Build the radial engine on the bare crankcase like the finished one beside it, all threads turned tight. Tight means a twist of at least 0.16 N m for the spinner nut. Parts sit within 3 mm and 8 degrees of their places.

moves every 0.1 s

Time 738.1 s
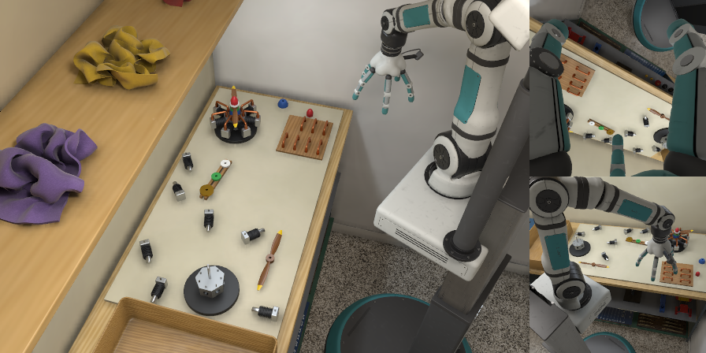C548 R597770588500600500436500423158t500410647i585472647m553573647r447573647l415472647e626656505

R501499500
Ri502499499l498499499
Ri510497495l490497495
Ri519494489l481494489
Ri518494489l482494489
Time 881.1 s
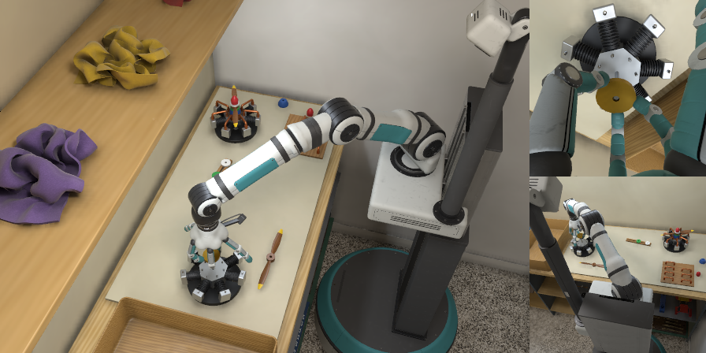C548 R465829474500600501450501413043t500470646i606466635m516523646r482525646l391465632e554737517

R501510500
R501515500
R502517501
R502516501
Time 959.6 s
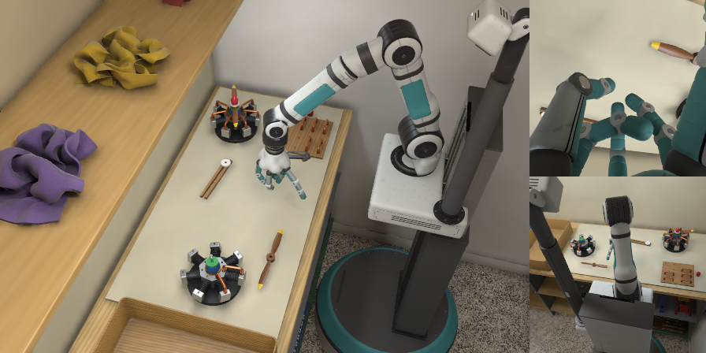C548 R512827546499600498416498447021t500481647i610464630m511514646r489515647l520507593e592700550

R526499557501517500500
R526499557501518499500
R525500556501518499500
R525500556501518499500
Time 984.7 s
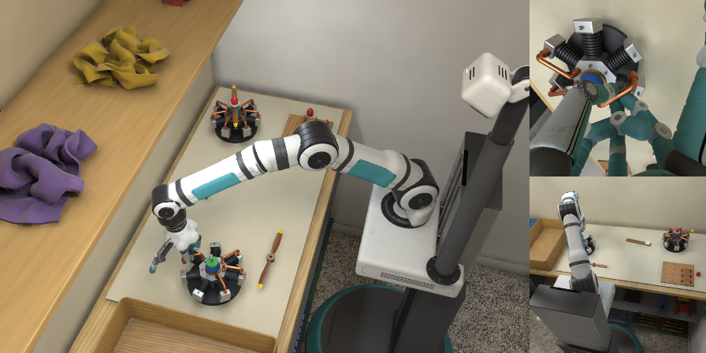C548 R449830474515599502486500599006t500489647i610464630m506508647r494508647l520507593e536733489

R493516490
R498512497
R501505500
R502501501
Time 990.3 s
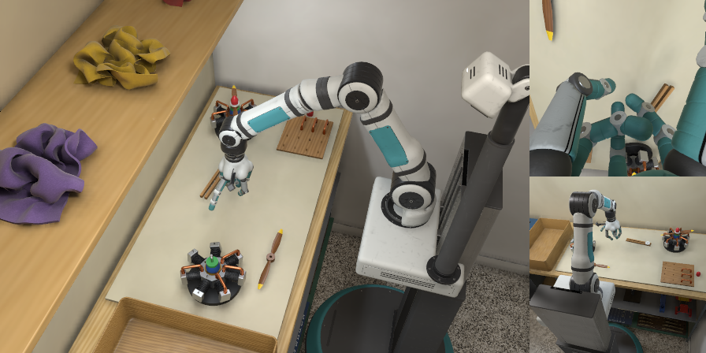C548 R484827539502600501447500585020t500482647i610464630m511515647r490514647l520507593e563707513

R531499558500489500500
R531499558500490500500
R531499557500490500500
R531499556500489500500
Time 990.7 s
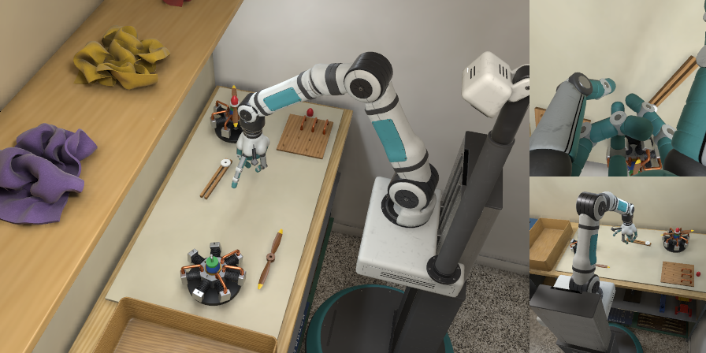C548 R497827564501600501434500575020t500482647i610464630m511515647r490514647l520507593e569706522

R531499557500489500500
R531499557501489500500
R530500557501490500500
R530500556500490500500
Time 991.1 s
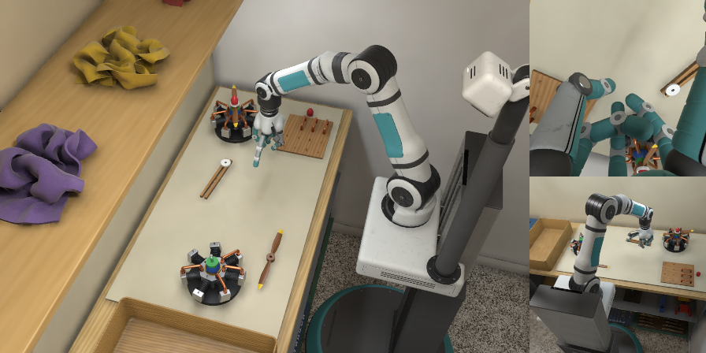C548 R508827586500600501424500565020t500482647i610464630m511515647r490514647l520507593e572707531

R531499556500489500500
R531499556501489500500
R531499556501490500500
R530500556500490500500
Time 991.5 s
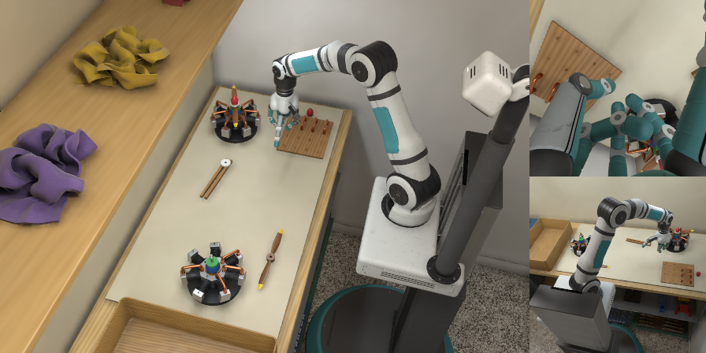C548 R522827614500600500414500551020t500482647i610464630m511515647r490514647l520507593e575711543

R530502556500489500500
R531511556501489500500
R531521555501490500500
R529532552500490500500
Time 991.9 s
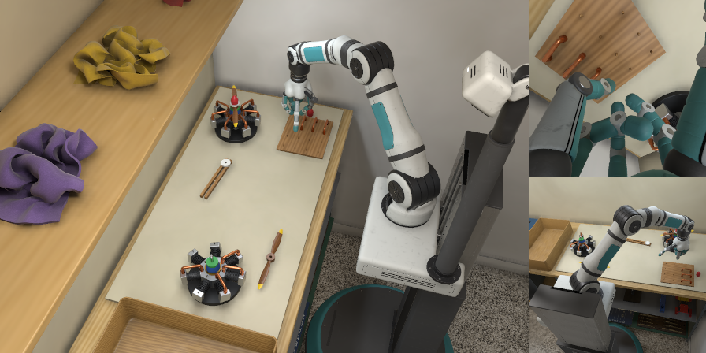C548 R535833639500600500407500536020t500482647i610464630m511515647r490514647l520507593e577721557

R525538547501491500500
R519533534501494500500
R512521519501496500500
R505508507
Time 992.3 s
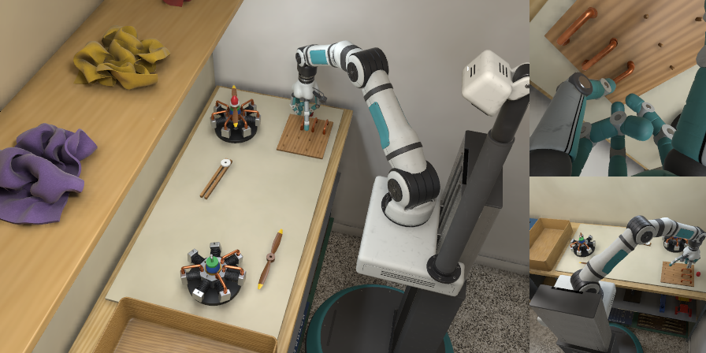C548 R542846652500600499404500528020t500482647i610464630m511515647r490514647l520507593e578735570

R501501501
hold
hold
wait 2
R500499498
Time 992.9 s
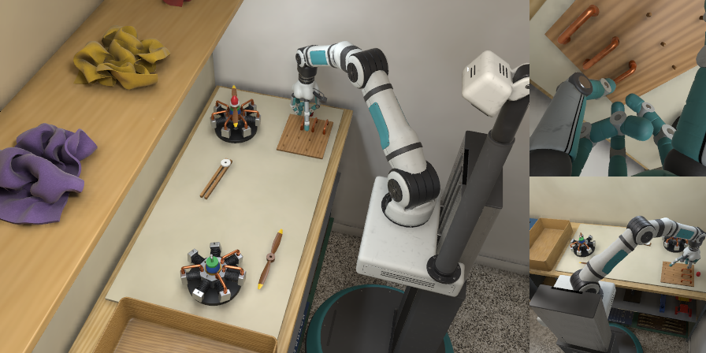C548 R542846653500600500404500528020t500482647i610464630m511515647r490514647l520507593e578735570

R500499497
hold
hold
hold
R500505499
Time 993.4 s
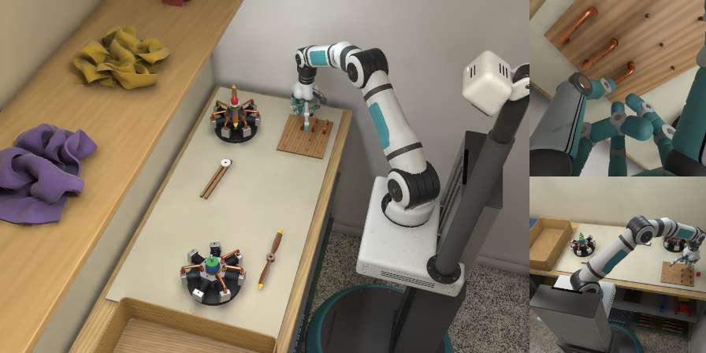C548 R542846652500600500404500528020t500482647i610464630m511515647r490514647l520507593e578735570

R500512499
R500515499
R501515499
R501513499
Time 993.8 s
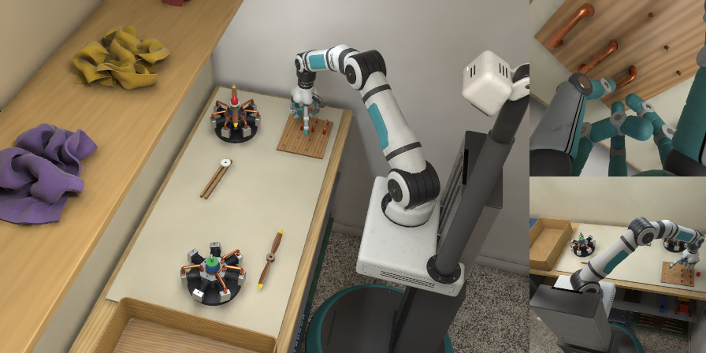C548 R542853652500600500404500528020t500482647i610464630m511515647r490514647l520507593e577738572

R501510499
R500505499
R501503499
R501501499
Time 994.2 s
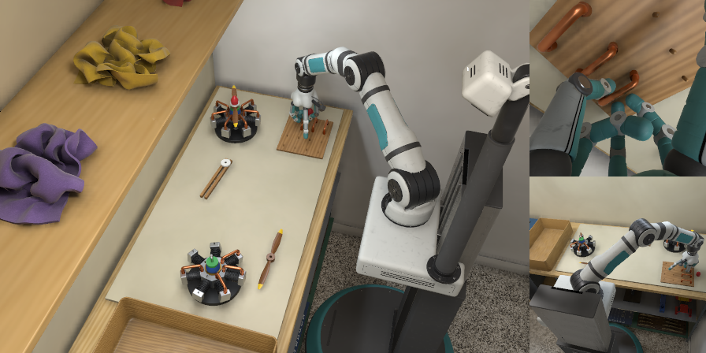C548 R542856652500600500404500528020t500482647i610464630m511515647r490514647l520507593e577740573

hold
hold
Rt500508500m496494499r504494499
hold
Rm496494500r504494500
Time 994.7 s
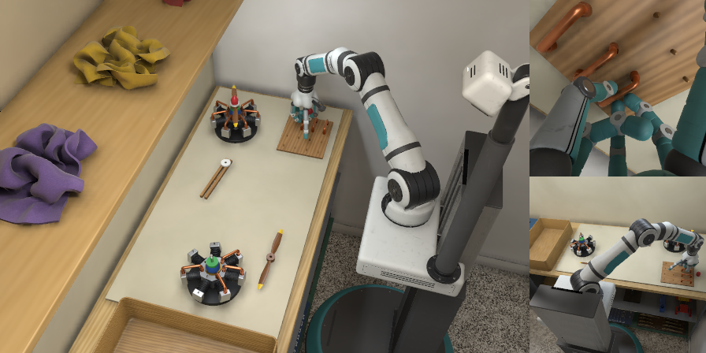C548 R542856652500600500404500528011t500487647i610464630m508512647r492511646l520507593e577740573

hold
Rt500504499m497496500r503495500
Rt500506499m496495499r504495499
Rt500507497m495493497r505494497
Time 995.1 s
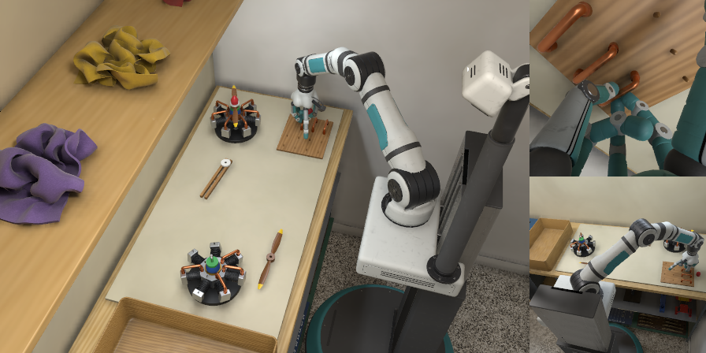C548 R542856652500600500404500528007t500488648i610464630m507510648r493509648l520507593e577740573

Rt500508496m494492496r506493496
Rt500509494m495493495r506493495
Rt500510493m496495496r504495496
hold
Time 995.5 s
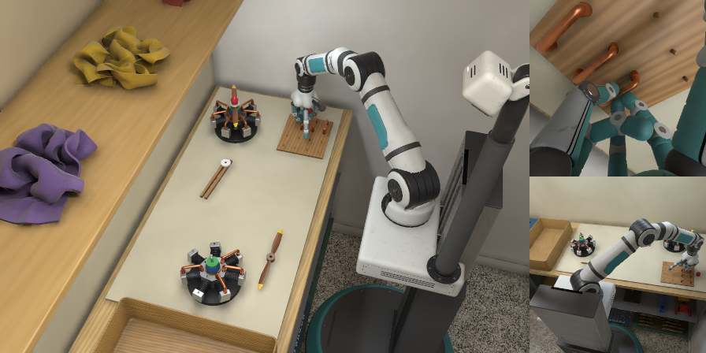C548 R542856652500600500404500528006t500489647i610464630m507509648r494509648l520507593e577740573

hold
R500494498
R501487499
R501475499
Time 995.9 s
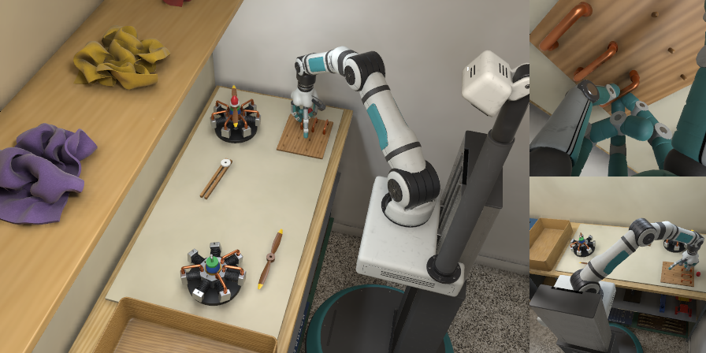C548 R542854652500600500404500528006t500490646i610464630m507510648r493510648l520507593e577739572

R501465498
R498459494500498500500
R495457487500495500500
R490455476500490500500
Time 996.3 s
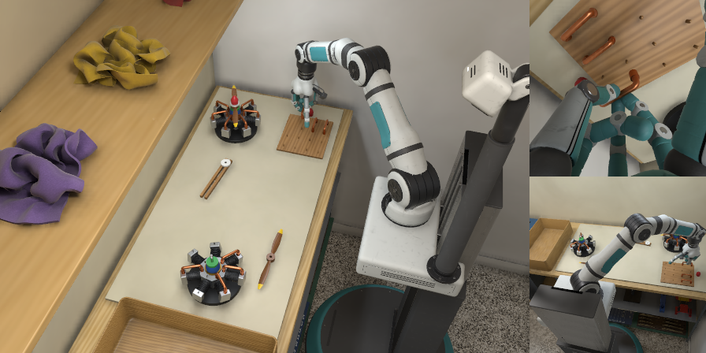C548 R541838650500600500403500525006t500491646i610464630m507510648r493510648l520507593e579730566

R485455466500485500500
R481455457501481499500
R480457451501479499500
R479462448501478499500
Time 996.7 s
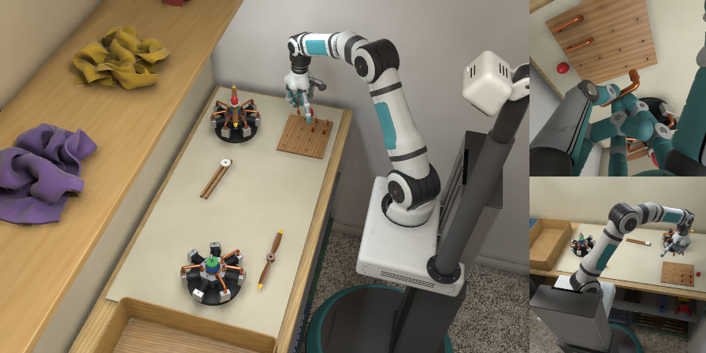C548 R533819632500600502400500498006t500491646i610464630m507510648r493510648l520507593e580715551

R479469448500477499500
R478480449500477499500
R478489450500478500500
R479496449500478500500
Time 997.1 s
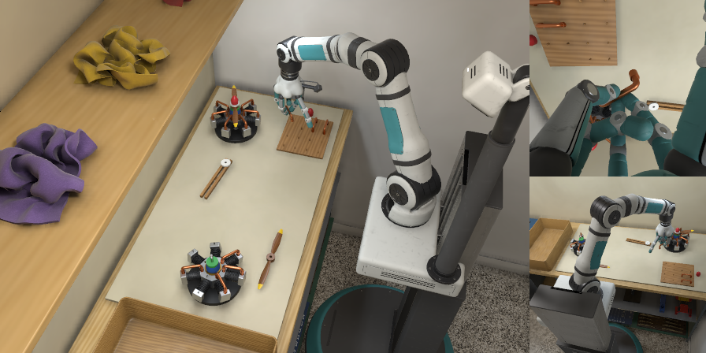C548 R523810610501600503406502465006t500491646i610464630m507510648r493510648l520507593e581705535

R479498449500478499500
R479499450501477499500
R479499450501477499500
R480499449500478499500
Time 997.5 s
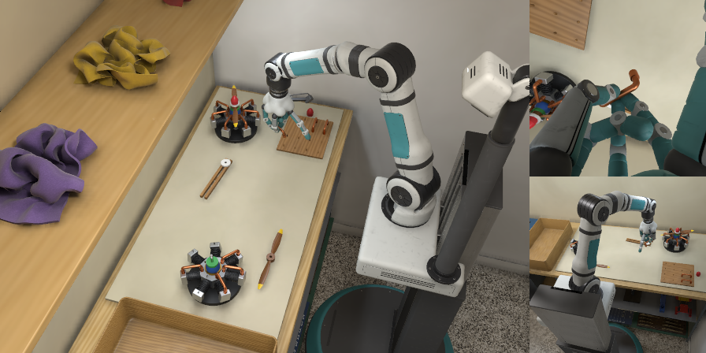C548 R515810591501600505421504438006t500491646i610464630m507510648r493510648l520507593e582701524

R479499449500478499500
R479499450500478499500
R479499450500478498500
R480499450500478498500
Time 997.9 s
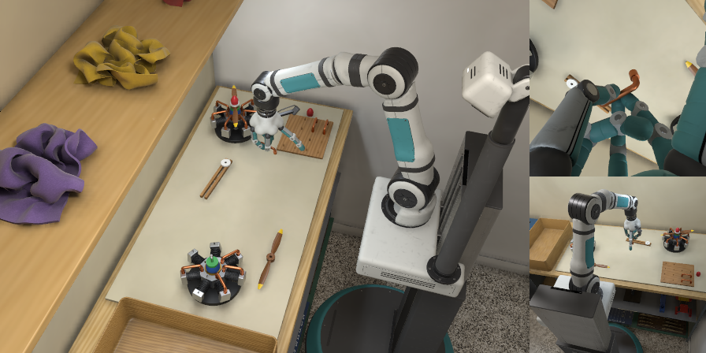C548 R506810569501600507446506416006t500491646i610464630m507510648r493510648l520507593e582700517

R479499450500477499500
R479500450500477499500
R480499450500478498500
R480499450500478498500
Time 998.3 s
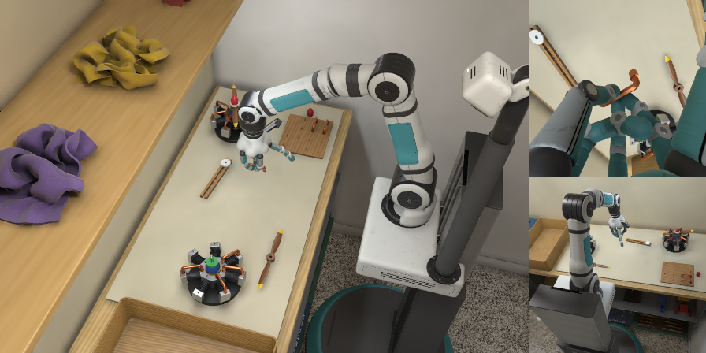C548 R496810547502600508478509403006t500491646i610464630m507510648r493510648l520507593e580699511

R479499451500478499500
R479499451500478498500
R479499451500478498500
R480500451500478498500
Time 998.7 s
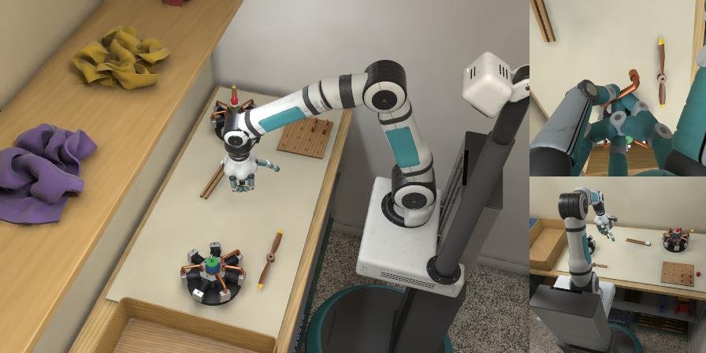C548 R486810522502599510516510402006t500491646i610464630m507510648r493510648l520507593e574701505

R480499451500478498500
R479499451500477498500
R479499451500477498500
R479499451500478498500
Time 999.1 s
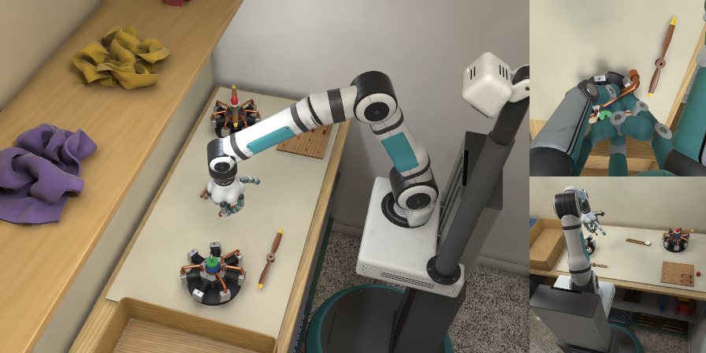C548 R476810500502599512549510413006t500491646i610464630m507510648r493510648l520507593e567704499

R479499451500478497500
R479500451500478497500
R480502451500478497500
R480510452500478497500
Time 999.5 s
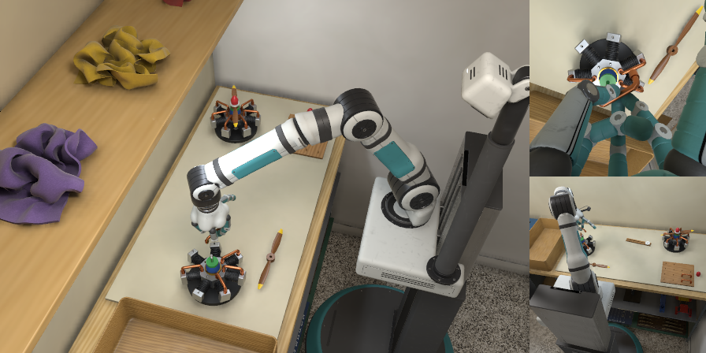C548 R467810478503599514575507434006t500491646i610464630m507510648r493510648l520507593e558711490

R481519454500479498500
R483529461499482498500
R488536470499486498500
R493538482499492499500
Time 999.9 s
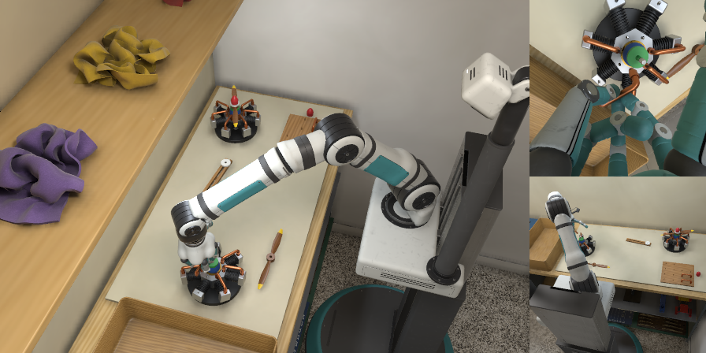C548 R459822460503599515590503457006t500491646i610464630m507510648r493510648l520507593e547722481

R497535492500496500500
R500525498
R501514500
R502505501
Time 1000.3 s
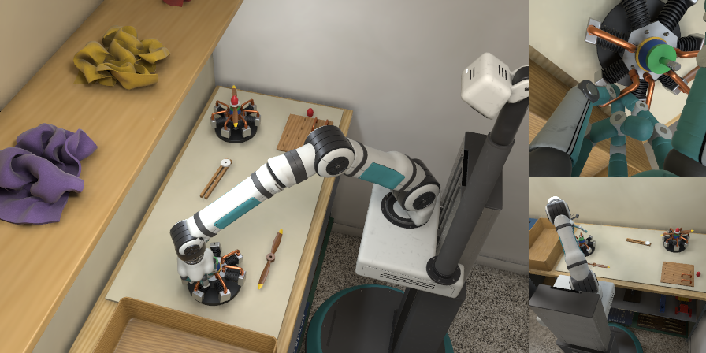C548 R458834458503599516592503460006t500491646i610464630m507510648r493510648l520507593e543727479

R502501501
hold
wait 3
R502498503
hold
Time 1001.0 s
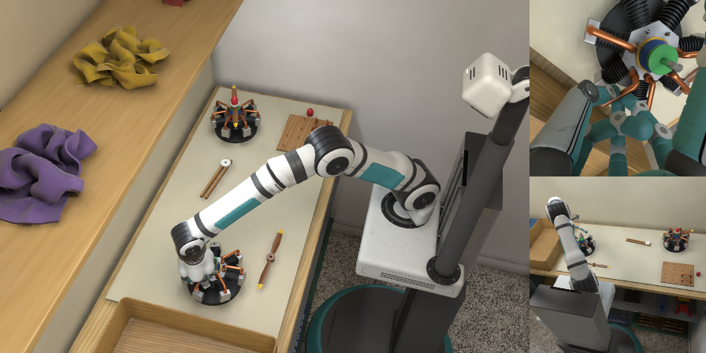C548 R458835458503599515592503460006t500491646i610464630m507510648r493510648l520507593e543727479

hold
hold
R501499501499500499500
R501499501498500498500
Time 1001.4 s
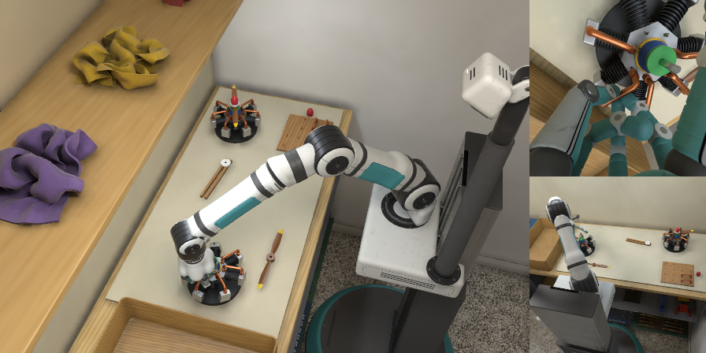C548 R458835458504599514592502460006t500491646i610464630m507510648r493510648l520507593e543727479

R501499502497500496500
R500499501497500494500
R500499501496500492500
R500499501496500492500
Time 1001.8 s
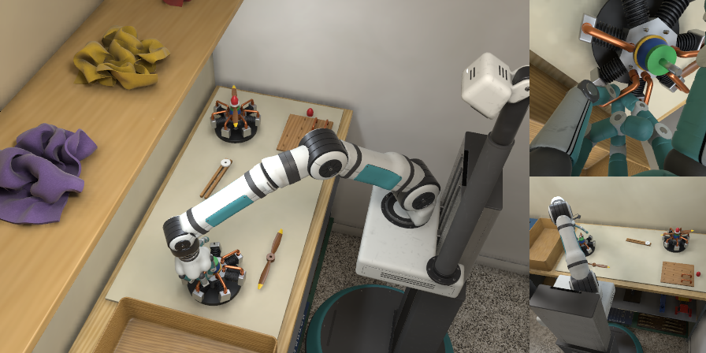C548 R458835459514599509591491460006t500491646i610464630m507510648r493510648l520507593e540730480

R500499502497500495500
R501500501498500497500
hold
hold
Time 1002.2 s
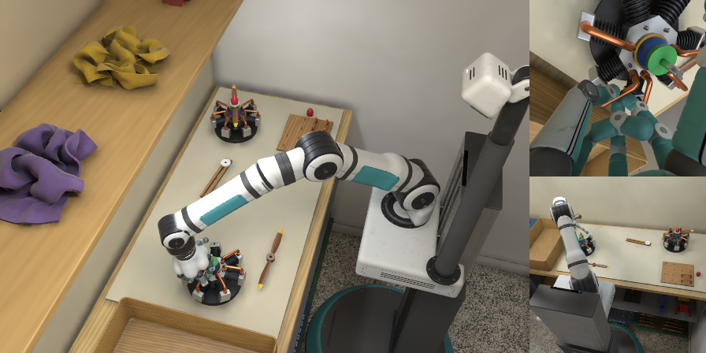C548 R458835459518598507591486461006t500491646i610464630m507510648r493510648l520507593e537733481

hold
R501501501500499499500
R501504501501498499500
R501504501
R501502500
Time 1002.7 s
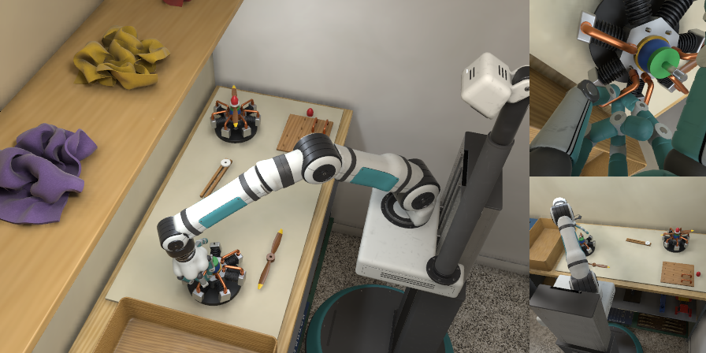C548 R458837459519598508591486462006t500491646i610464630m507510648r493510648l520507593e537735480

R502502501
R502502501500501500500
R501502502
R501501502
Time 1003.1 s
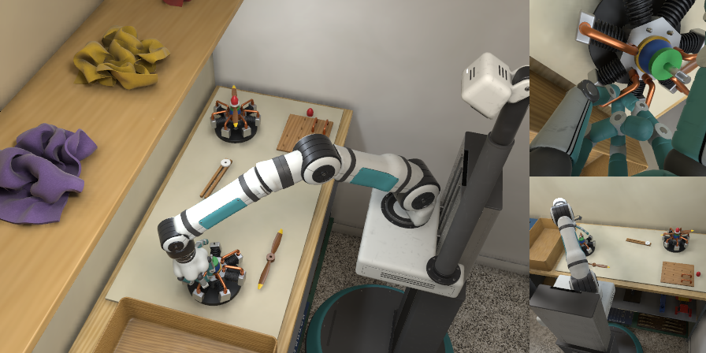C548 R458838459519598508591485461006t500491646i610464630m507510648r493510648l520507593e536735480

R502500502498500501500
R502500502497500502500
R502501503496500502500
R502501503495500502500
